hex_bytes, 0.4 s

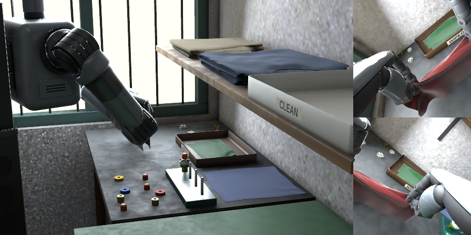R -136 512 1871, 15 99 5, 96 -16 24, 0, tips 11 47 119, 24 48 124, 6 62 123, -13 49 121. L -179 522 2025, 15 99 3, -96 15 -25, 0, tips 17 -34 122, 23 -47 124, 6 -47 124, -13 -48 121. Base. Camera 633, 0 26 97, 100 1 0

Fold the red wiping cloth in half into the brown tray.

62D86F82477D7FB7F5FFF8008008008008008008008008008008008009DF7988238787F87FFFFF800800800800800800800800800800800800800800800
